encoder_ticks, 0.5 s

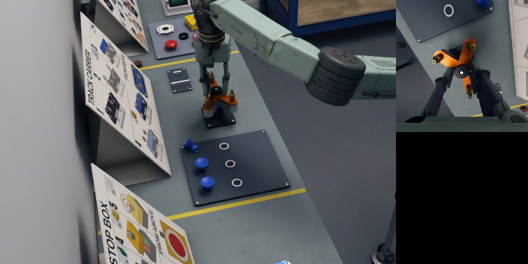R joints -28 114 84 90 66 95 -133, 711 -190 95, 0 0 -100, 93 -37 0, 36. Torso joints 583. Camera 929 915 923, -11 -75 -66, -97 21 -8
1734,3350,3009,3078,2794,3127,529,36,583

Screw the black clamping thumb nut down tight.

1734,3346,3007,3078,2797,3129,482,0,584
